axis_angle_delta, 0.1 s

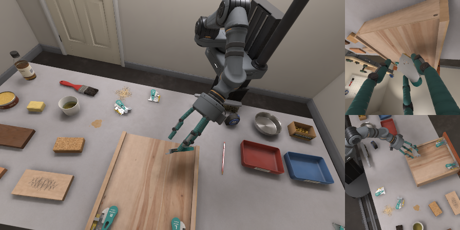R 482 529 186, 64 41 -65, -74 10 -67, 66. Base. Camera 646 789 740, -24 -56 -79, -96 23 13

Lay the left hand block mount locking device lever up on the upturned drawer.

position: 1.0 1.7 0.2; rotation: 0.75 0.43 -0.51 8.8; gripper: 5.7
